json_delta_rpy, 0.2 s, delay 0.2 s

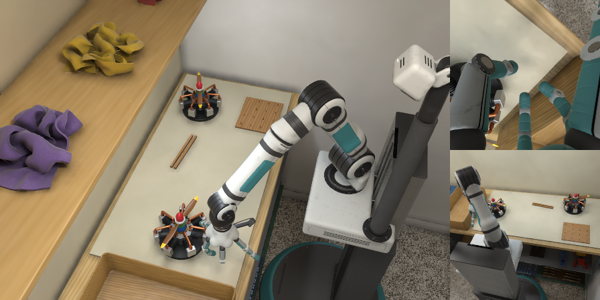R 406 330 126, 0 0 -100, 33 94 0, 44, tips 0 -30 146, 112 -36 130, 18 24 146, -18 24 146, -113 -36 129. Base. Camera 172 1082 1487, 19 -64 -74, -96 -28 0

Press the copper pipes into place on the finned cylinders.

{"arm": {"position": {"x": 4.5, "y": -12.0, "z": -9.3}, "rotation": {"roll": -0.4, "pitch": 0.0, "yaw": 0.4}}}
